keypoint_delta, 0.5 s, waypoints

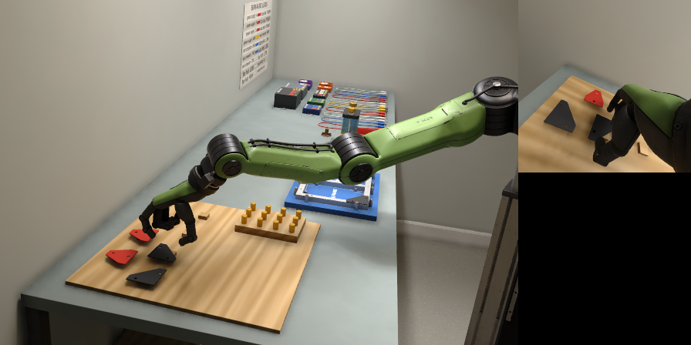R -150 537 966, -5 99 -16, -94 1 35, 35, tips 15 13 111, 15 82 112, 6 44 74, -10 40 67. Base. Camera 592, 3 36 93, 100 -7 0

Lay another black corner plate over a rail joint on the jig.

R492517496504501501493500498t500499500i500500500m500500499r500500500
